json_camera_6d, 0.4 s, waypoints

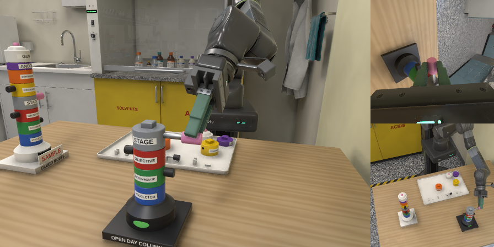R 14 16 448, -34 87 -35, -18 -43 -89, 18. Base. Camera 331, 1 -96 -28
{"arm": {"position": [0.014, 0.016, 0.448], "rotation": [0.921, 0.240, -0.305, -0.182, -0.427, -0.886], "gripper": 0.018}, "base": [0.000, 0.000, 0.000]}

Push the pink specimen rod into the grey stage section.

{"arm": {"position": [-0.015, 0.013, 0.456], "rotation": [0.919, 0.236, -0.314, -0.193, -0.426, -0.884], "gripper": 0.017}, "base": [0.000, 0.000, 0.000]}
